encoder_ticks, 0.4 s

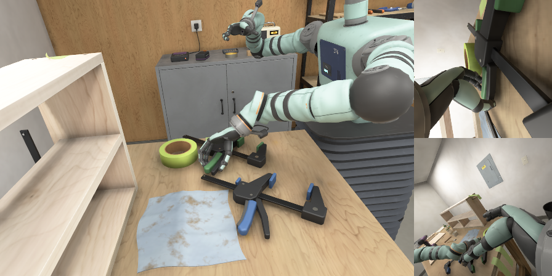R joints 55 63 -16 136 -121 50 -87, 416 -48 300, -13 97 -19, 99 14 1, 81, tips 13 -10 103, 18 89 104, 3 90 105. L joints 79 77 -84 122 47 -78 63, 550 298 16, 34 57 -75, -86 51 0, 34, tips 13 -17 104, 19 -63 105, 4 -63 105. Torso joints 202. Camera 549 881 422, 2 -88 -48, -100 3 -8
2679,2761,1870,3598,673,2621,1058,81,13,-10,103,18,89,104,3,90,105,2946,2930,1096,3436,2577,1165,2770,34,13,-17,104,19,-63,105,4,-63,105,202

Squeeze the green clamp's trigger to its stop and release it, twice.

2679,2761,1869,3597,673,2621,1058,81,13,-10,103,18,89,104,3,90,105,2941,2940,1096,3446,2572,1166,2772,65,13,0,104,18,-80,105,3,-82,104,202
